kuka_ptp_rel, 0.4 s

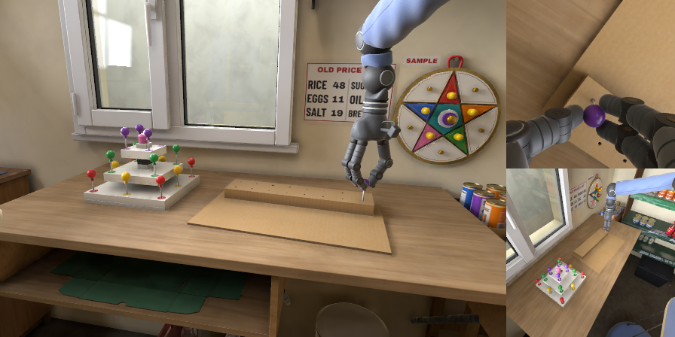R joints 112 61 -129 85 -72 12 -7, 758 -647 945, -2 0 -100, -48 88 1, 14, tips 0 -18 176, 15 18 178, -15 17 178. Torso joints 740. Base. Camera -104 -498 1196, 95 17 -26, 19 -98 2

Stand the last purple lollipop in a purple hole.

PTP_REL {A1 3.88, A2 0.12, A3 1.33, A4 4.29, A5 -4.10, A6 0.24, A7 3.29}
GRIP(0.0)
